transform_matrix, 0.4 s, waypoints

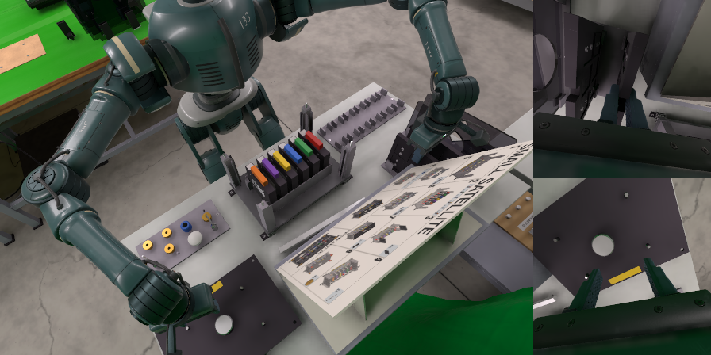R 544 -387 113, 0 0 -100, -27 -96 0, 62. L 560 266 121, 0 0 -100, 0 -100 0, 12. Base. Camera 731 -255 763, -49 23 -84, 57 81 -11
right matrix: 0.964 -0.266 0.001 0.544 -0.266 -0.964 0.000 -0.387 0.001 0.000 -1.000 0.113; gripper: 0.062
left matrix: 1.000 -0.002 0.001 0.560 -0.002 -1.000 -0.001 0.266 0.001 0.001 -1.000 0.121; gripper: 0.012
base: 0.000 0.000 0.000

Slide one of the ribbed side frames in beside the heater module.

left matrix: 1.000 -0.002 0.001 0.560 -0.002 -1.000 -0.001 0.266 0.001 0.001 -1.000 0.131; gripper: 0.000
